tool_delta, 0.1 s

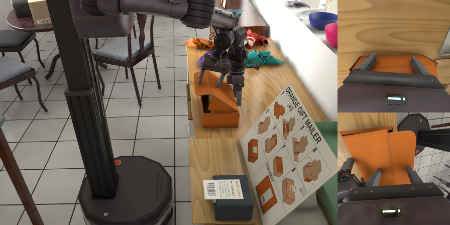R 147 656 1160, -23 97 10, -97 -24 4, 73. L 279 761 1186, 4 98 -21, -5 -21 -98, 100. Base. Camera 1560, -2 57 82, 100 4 0

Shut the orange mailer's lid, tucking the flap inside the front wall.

R500500501500500500499 L498499499 B500500500
